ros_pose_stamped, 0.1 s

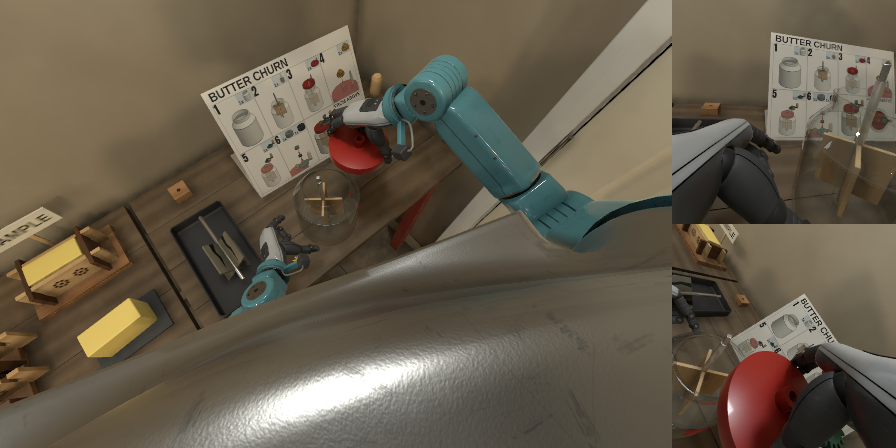R 439 -213 249, 7 -5 -100, 80 60 3, 96, tips 16 -21 118, 22 114 118, 5 113 121. L 365 -31 92, 32 -67 -67, -90 -44 0, 72, tips 15 12 123, 15 -105 123, 6 -43 74. Base. Camera 80 -22 735, 39 -15 -91, -36 -93 0
right_pose: {position: {x: 0.4391, y: -0.2127, z: 0.2495}, orientation: {x: 0.447, y: 0.893, z: -0.007, w: 0.043}}
right_gripper: {position: 0.0960}
right_thumb: {thumb_x: 0.0156, thumb_y: -0.0211, thumb_z: 0.1183}
right_index: {index_x: 0.0219, index_y: 0.1143, index_z: 0.1184}
right_middle: {middle_x: 0.0050, middle_y: 0.1129, middle_z: 0.1213}
left_pose: {position: {x: 0.3652, y: -0.0315, z: 0.0918}, orientation: {x: 0.775, y: -0.483, z: 0.345, w: 0.217}}
left_gripper: {position: 0.0717}
left_thumb: {thumb_x: 0.0148, thumb_y: 0.0123, thumb_z: 0.1227}
left_index: {index_x: 0.0149, index_y: -0.1055, index_z: 0.1234}
left_middle: {middle_x: 0.0061, middle_y: -0.0433, middle_z: 0.0739}
base: {forward: 0.0000, left: 0.0000, turn_left: 0.000}

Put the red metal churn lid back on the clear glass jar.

right_pose: {position: {x: 0.4393, y: -0.2107, z: 0.2524}, orientation: {x: 0.445, y: 0.894, z: -0.003, w: 0.043}}
right_thumb: {thumb_x: 0.0154, thumb_y: 0.0294, thumb_z: 0.1253}
right_index: {index_x: 0.0201, index_y: 0.0722, index_z: 0.1241}
right_middle: {middle_x: 0.0058, middle_y: 0.0919, middle_z: 0.1233}
left_pose: {position: {x: 0.3649, y: -0.0313, z: 0.0919}, orientation: {x: 0.775, y: -0.483, z: 0.345, w: 0.217}}
left_thumb: {thumb_x: 0.0148, thumb_y: 0.0124, thumb_z: 0.1226}
left_index: {index_x: 0.0150, index_y: -0.1056, index_z: 0.1234}
left_middle: {middle_x: 0.0066, middle_y: -0.0430, middle_z: 0.0737}
base: {forward: 0.0000, left: -0.0001, turn_left: 0.000}
